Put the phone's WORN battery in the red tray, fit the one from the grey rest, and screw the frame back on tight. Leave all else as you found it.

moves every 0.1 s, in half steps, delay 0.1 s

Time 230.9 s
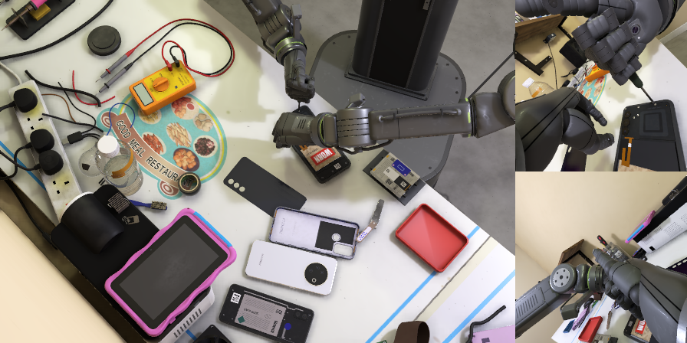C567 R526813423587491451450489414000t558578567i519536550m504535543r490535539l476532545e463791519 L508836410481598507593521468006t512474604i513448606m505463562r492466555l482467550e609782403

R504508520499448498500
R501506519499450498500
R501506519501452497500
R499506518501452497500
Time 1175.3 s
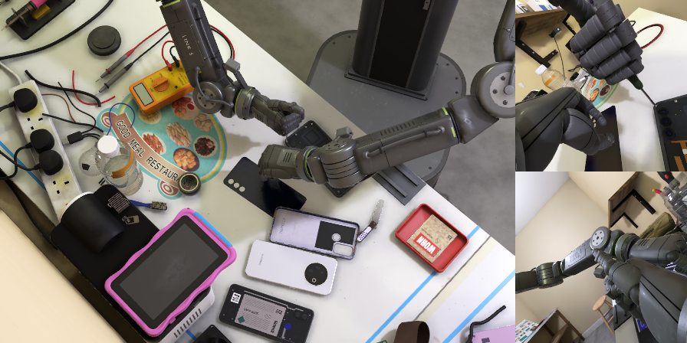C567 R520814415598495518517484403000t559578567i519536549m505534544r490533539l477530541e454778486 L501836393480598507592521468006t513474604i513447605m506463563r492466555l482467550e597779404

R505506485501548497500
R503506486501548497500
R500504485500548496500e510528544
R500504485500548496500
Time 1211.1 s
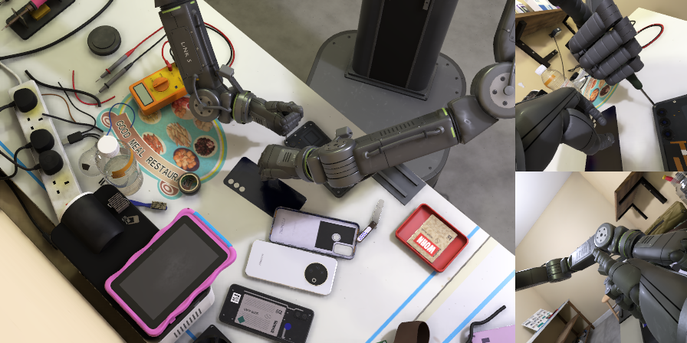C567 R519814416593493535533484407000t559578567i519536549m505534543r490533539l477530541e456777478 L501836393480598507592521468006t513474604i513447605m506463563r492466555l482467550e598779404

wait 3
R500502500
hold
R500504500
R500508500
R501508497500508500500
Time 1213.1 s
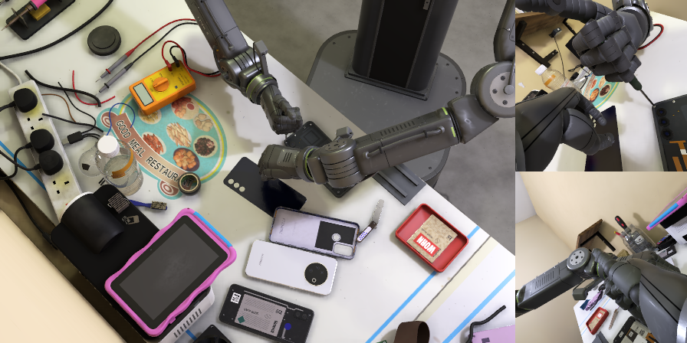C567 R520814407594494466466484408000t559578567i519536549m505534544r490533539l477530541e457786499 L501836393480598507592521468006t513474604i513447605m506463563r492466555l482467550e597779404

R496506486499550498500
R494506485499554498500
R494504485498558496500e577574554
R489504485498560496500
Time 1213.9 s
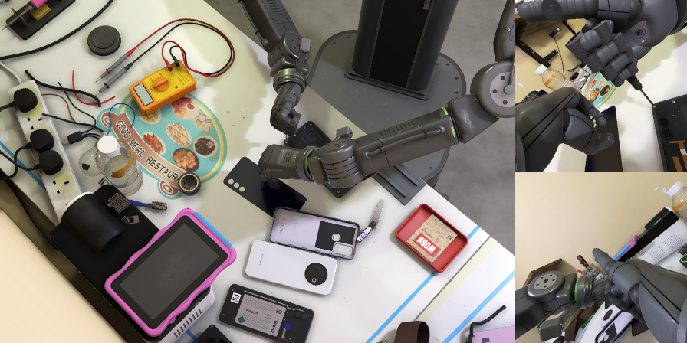C567 R515814400552494415416483449000t559578567i519536549m505534544r490533539l477530541e484809515 L501836393480598507592521468006t513474604i513447605m506463563r492466555l482467550e597779404

R481506491501566497500
R482506493499566498500
R480506493499566498500e605532471
R479506496499566498500e593524459
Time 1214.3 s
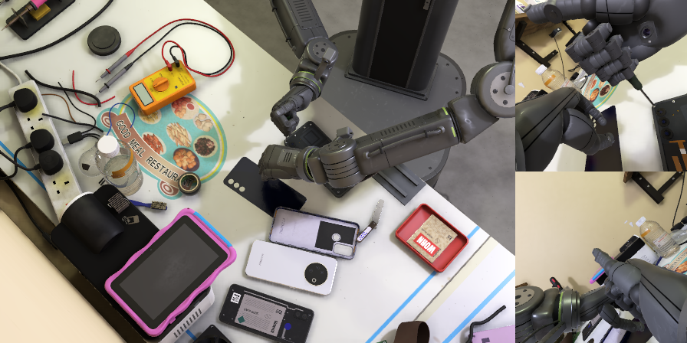C567 R511814398517494402403483484000t559578567i519536549m505534544r490533539l477530541e503816514 L501836393480598507592521468006t513474604i513447605m506463563r492466555l482467550e597779404

R480506498499566498500e583518450
R480506500497562499500e577512446
R484506503497556499500e572508448
R486506504497548499500e560504453
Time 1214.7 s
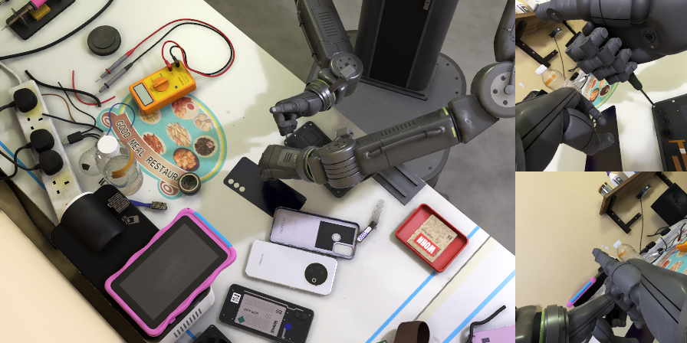C567 R506814397481494402403483520000t559578567i519536549m505534544r490533539l477530541e517818505 L501836393480598507592521468006t513474604i513447605m506463563r492466555l482467550e597779404

R489504505497538499500
R493500503497524499500
R494496502
R496492502
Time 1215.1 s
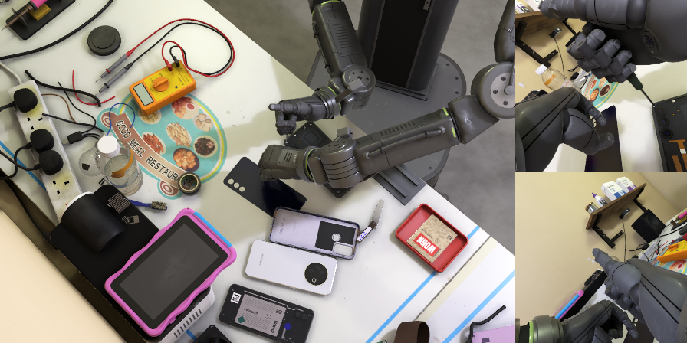C567 R504814397465495407408484536000t559578567i519536549m505534544r490533539l477530541e523819501 L501836393480598507592521468006t513474604i513447605m506463563r492466555l482467550e597779404

R499490503
R501490502498502501500
hold
hold
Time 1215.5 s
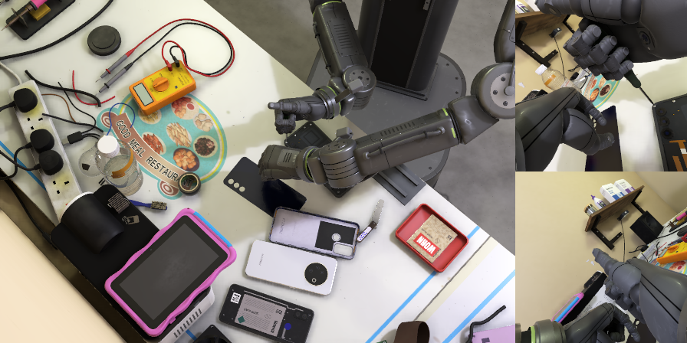C567 R504813397464494407409484537000t559578567i519536549m505534543r490533539l477530541e523819500 L501836393480598507592521468006t513474604i513447605m506463563r492466555l482467550e598779404

hold
R513496501500458500500e441498540
R529496501500414500500e372490571
R541496509500382500500e319472585
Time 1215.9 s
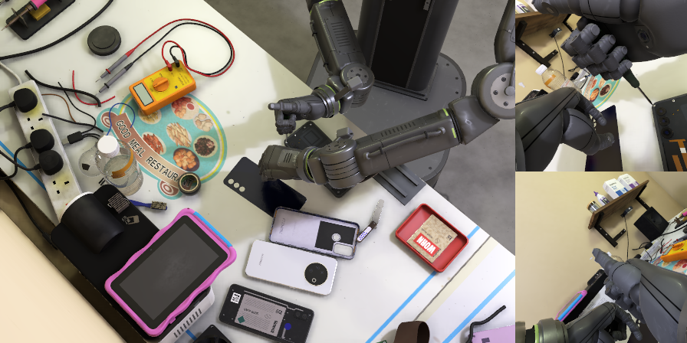C567 R506812396483493402403484518000t559578567i519536549m505534543r490533539l477530541e515818506 L501836393480598507592521468006t513474604i513447605m506463563r492466555l482467550e598779404

R544498516500372500500e298446567
R543498525500370500500e291418535
R540498529500368500500e290392495
R533502536501368502500e296364447
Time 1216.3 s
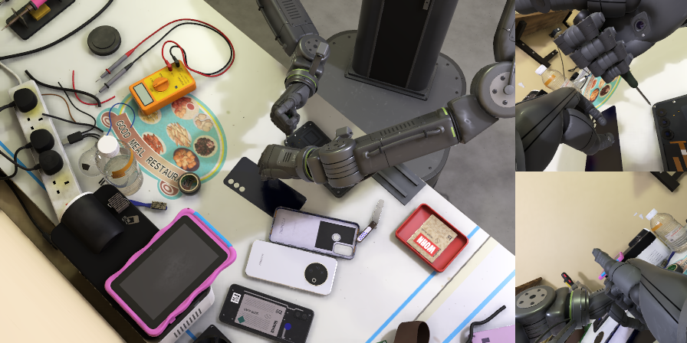C567 R516811400555491417417483447000t559578567i519536549m505534543r490533539l477530541e481807513 L501836393480598507592521468006t513474604i513447605m506463563r492466555l482467550e598779404

R521506541503370503500
R506508545503370503500
R497506549504370505500
R490508550504366505500
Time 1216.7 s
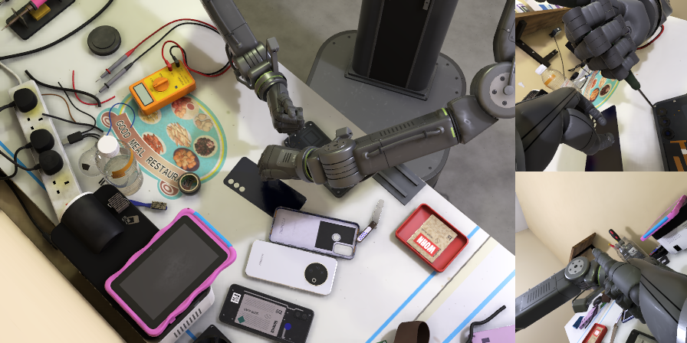C567 R521811408597490476475481405000t559578567i519536549m505534543r490533539l477530541e456784496 L501836393480598507592521468006t513474604i513447605m506463563r492466555l482467550e598779404

R488508548505372507500
R489508535506406508500
R493506520
R498504510502480504500
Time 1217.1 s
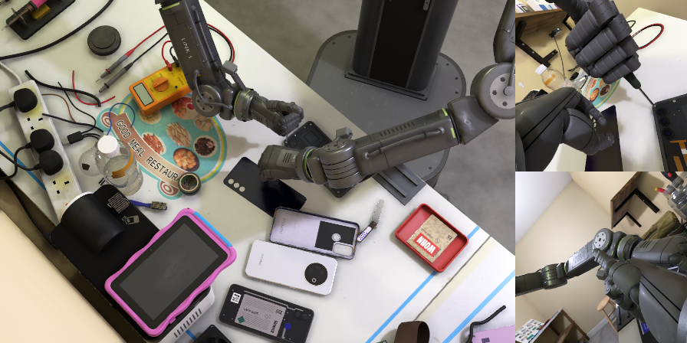C567 R519813416594493533531484406000t559578567i519536549m505534543r490533539l477530541e455776479 L501836393480598507592521468006t513474604i513447605m506463563r492466555l482467550e598779404

R502504504
R503504501
R503504501
R503502501
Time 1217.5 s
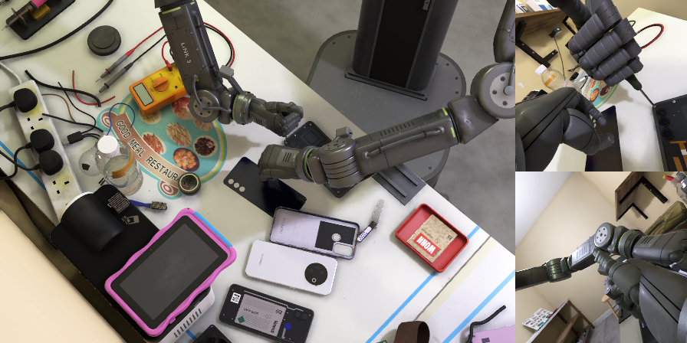C567 R519814416593493535534484407000t559578567i519536549m505534543r490533539l477530541e456777478 L501836393480598507592521468006t513474604i513447605m506463563r492466555l482467550e598779404

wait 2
R500504500
R500506500500502500500
R502508499500510500500
R503506497502520499500
R503506492502530499500
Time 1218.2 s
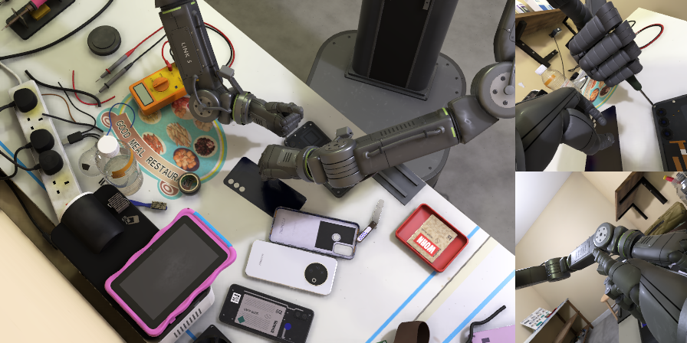C567 R519814416594494533531483406000t559578567i519536549m505534544r490533539l477530541e455777479 L501836393480598507592521468006t513474604i513447605m506463563r492466555l482467550e598779404

R504506490501538497500
R505506487501544497500
R505506487501546497500
R503504486501548497500
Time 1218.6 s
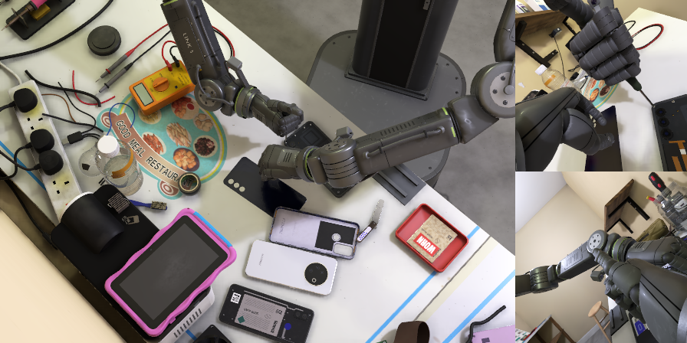C567 R520814413599494511510483402000t559578567i519536549m505534544r490533539l477530541e454779487 L501836393480598507592521468006t513474604i513447605m506463563r492466555l482467550e597779404

R503504486501548497500
R502504484501548497500
R500504485501548497500
R501504487501548497500
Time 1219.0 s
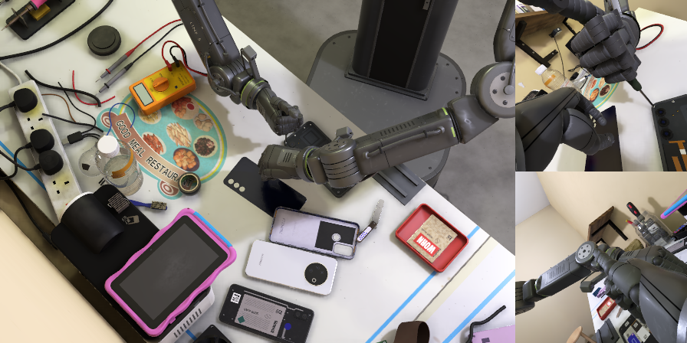C567 R520814409598494484483483403000t559578567i519536549m505534544r490533539l477530541e455783495 L501836393480598507592521468006t513474604i513447605m506463563r492466555l482467550e597779404

R499504487501548497500e526542546
R498504486501550497500
R496504486501552497500
R496504484501554497500
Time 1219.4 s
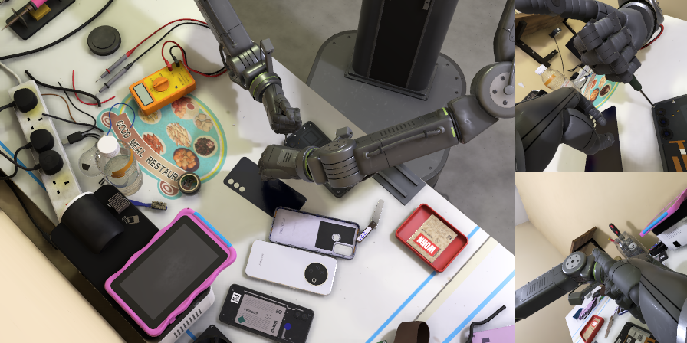C567 R519814406590494456456483412000t559578567i519536549m505534544r490533539l477530541e460791504 L501836393480598507592521468006t513474604i513447605m506463563r492466555l482467550e597779404

R494504485499556498500
R492504486499560498500
R489504485499564498500
R488504486501566497500e614572534
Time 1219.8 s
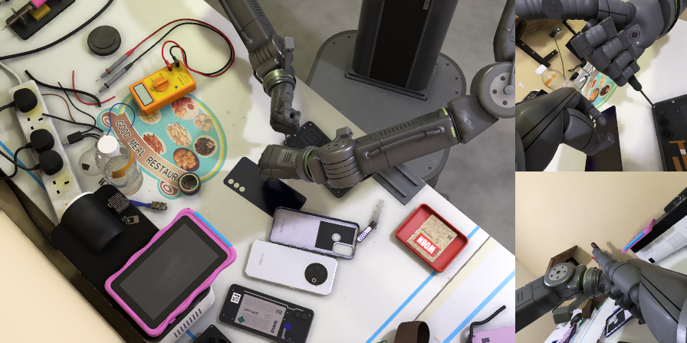C567 R517814402571494430430483431000t559578567i519536549m505534543r490533539l477530541e475803513 L501836393480598507592521468006t513474604i513447605m506463563r492466555l482467550e597779404

R484504487501566497500
R483504490501566497500
R483504490501566497500
R482506493501566497500
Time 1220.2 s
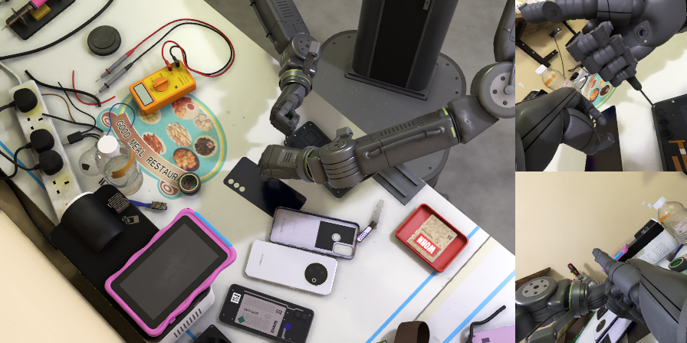C567 R514814399540494408409483462000t559578567i519536549m505534544r490533539l477530541e494813515 L501836393480598507592521468006t513474604i513447605m506463563r492466555l482467550e597779404

R482506494499566498500
R481504497499566498500e599524461
R480504500499566498500e588518450
R480504500499562498500
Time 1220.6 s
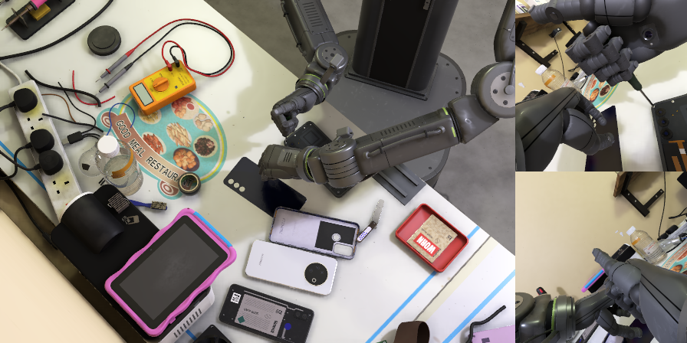C567 R509814397502494400401483499000t559578567i519536549m505534544r490533539l477530541e511818510 L501836393480598507592521468006t513474604i513447605m506463563r492466555l482467550e597779404

R483504501499556498500
R486504504499548498500
R489504505499538498500
R493500503497526499500
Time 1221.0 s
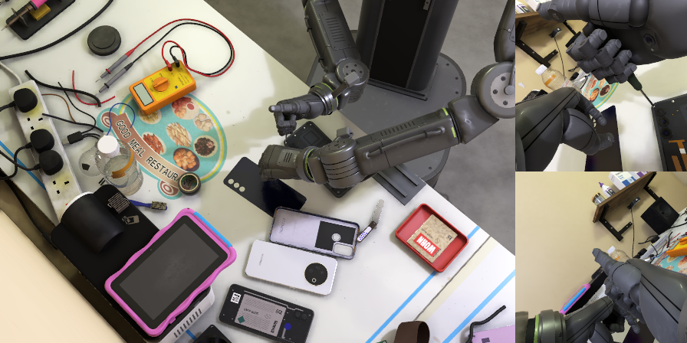C567 R505814397471494404406483529000t559578567i519536549m505534544r490533539l477530541e522819502 L501836393480598507592521468006t513474604i513447605m506463563r492466555l482467550e597779404

R496496502
R498492501
R501488502
R501490502500500500500
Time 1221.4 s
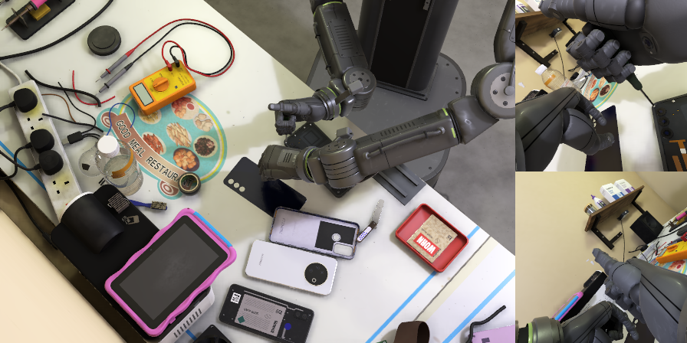C567 R504814397464494407408484537000t559578567i519536549m505534543r490533539l477530541e524819500 L501836393480598507592521468006t513474604i513447605m506463563r492466555l482467550e598779404

R501494502
hold
hold
R513496501500458500500e437500537
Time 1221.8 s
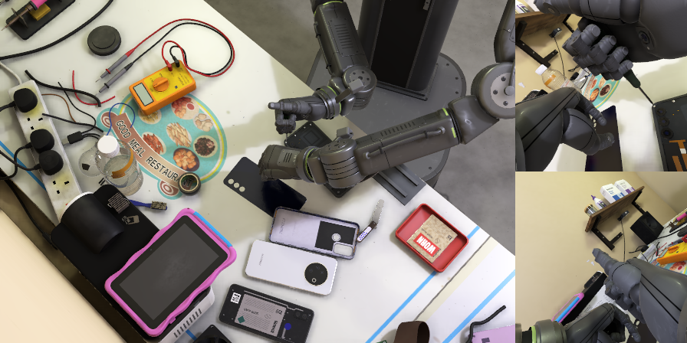C567 R504813397464494407408484537000t559578567i519536549m505534543r490533539l477530541e524819501 L501836393480598507592521468006t513474604i513447605m506463563r492466555l482467550e598779404

R529494501500416500500e371490569
R541496509500384500500e318472583
R544498516500372500500
R543498525498368501500
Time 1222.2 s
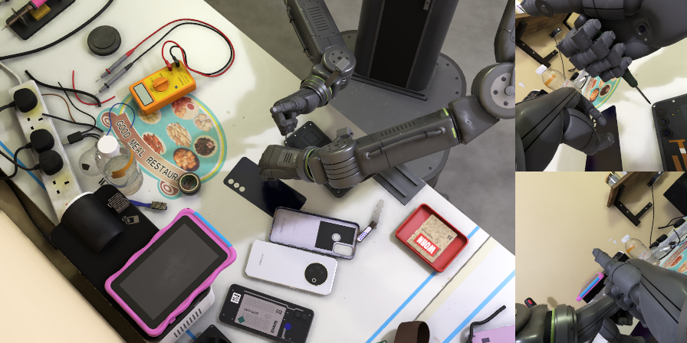C567 R511812397519493402403484482000t559578567i519536549m505534543r490533539l477530541e499815512 L501836393480598507592521468006t513474604i513447605m506463563r492466555l482467550e598779404

R541498531500368500500
R533502536503368501500
R521506541503370503500
R508508544503370503500
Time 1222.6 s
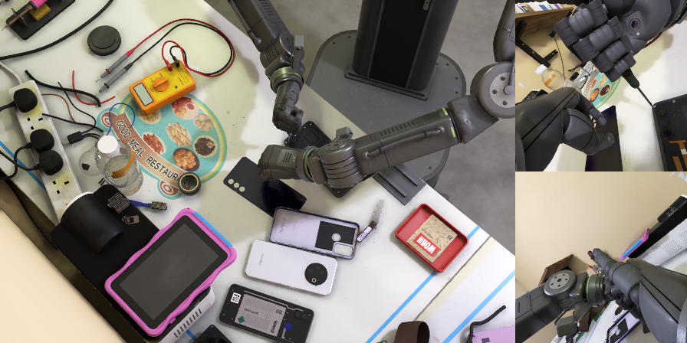C567 R520811403582491443442482420000t559578567i519536549m505534543r490533539l477530541e465796507 L501836393480598507592521468006t513474604i513447605m506463563r492466555l482467550e598779404

R497508549504370505500
R490508550504368505500
R486508549505372507500
R489508535505406507500
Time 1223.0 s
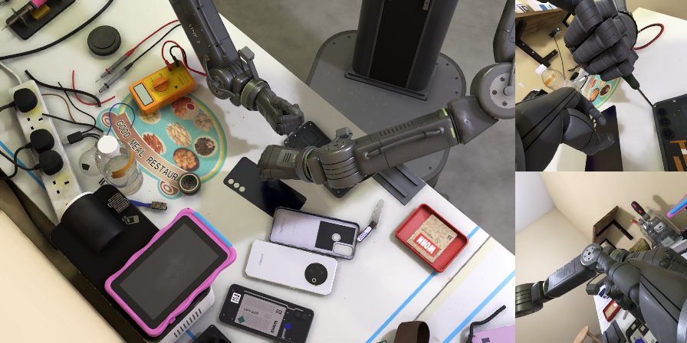C567 R520812413599491513511481402000t559578567i519536549m505534543r490533539l477530541e454778485 L501836393480598507592521468006t513474604i513447605m506463563r492466555l482467550e598779404

R493508520
R499506509502480504500
hold
R501502502
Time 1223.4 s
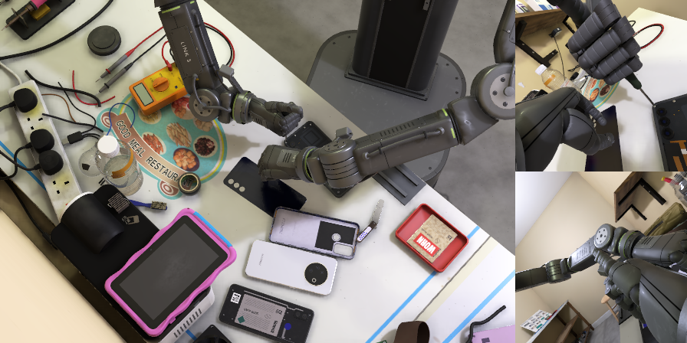C567 R519813416594493535533484407000t559578567i519536549m505534543r490533539l477530541e456777479 L501836393480598507592521468006t513474604i513447605m506463563r492466555l482467550e598779404

R503504501
hold
hold
hold
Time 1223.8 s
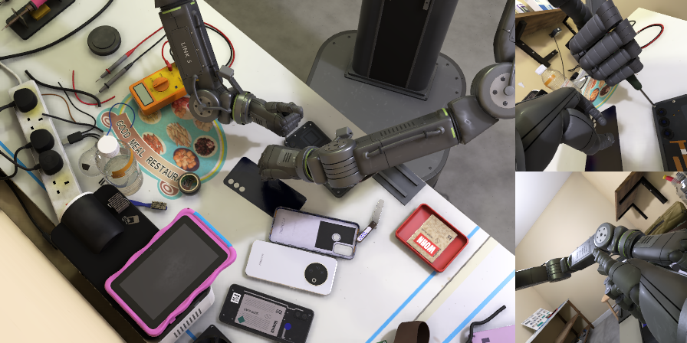C567 R519814416593494535534483407000t559578567i519536549m505534543r490533539l477530541e456777478 L501836393480598507592521468006t513474604i513447605m506463563r492466555l482467550e598779404

hold
R500504500
R500506500
R501506497502508499500
R504506494502518499500
R505506491502530499500
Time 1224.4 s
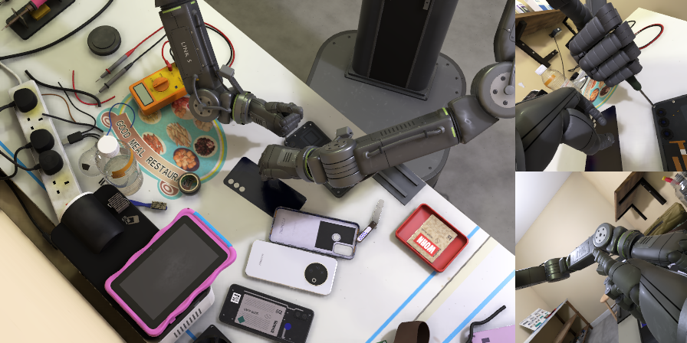C567 R519814416595494531530484406000t559578567i519536549m505534544r490533539l477530541e456777479 L501836393480598507592521468006t513474604i513447605m506463563r492466555l482467550e598779404

R506506489502540499500
R505506487501544497500
R505506487501546497500
R503506486501548497500
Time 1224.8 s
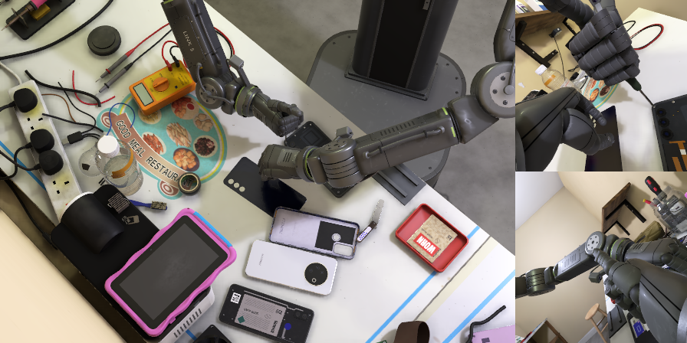C567 R520814413600495508507483402000t559578567i519536549m505534544r490533539l477530541e454779487 L501836393480598507592521468006t513474604i513447605m506463563r492466555l482467550e598779404

R503506486501548497500
R501504487501548497500e510528544
R501506487501548497500
R500506485499548498500
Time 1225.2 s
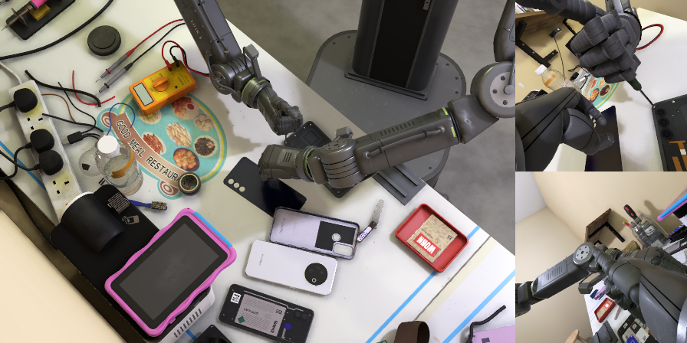C567 R520814409598495480479484404000t559578567i519536549m505534544r490533539l477530541e455783495 L501836393480598507592521468006t513474604i513447605m506463563r492466555l482467550e597779404

R498506486499548498500
R496504486499550498500
R496504486501552497500
R496504484500554496500
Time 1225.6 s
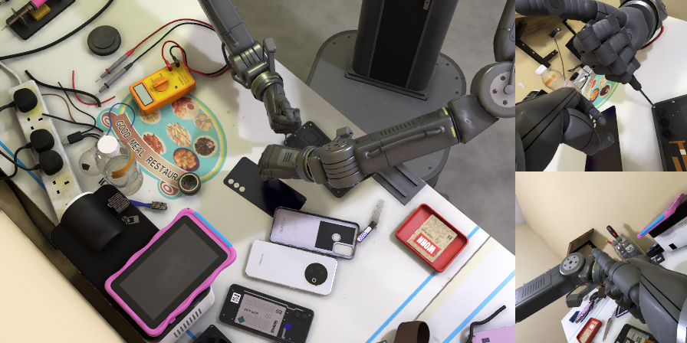C567 R519814405588495453453483414000t559578567i519536549m505534543r490533539l477530541e461791504 L501836393480598507592521468006t513474604i513447605m506463563r492466555l482467550e597779404

R494504485498556496500e576574553
R492502486499560498500e593576550
R490504487499562498500
R488504488499566498500
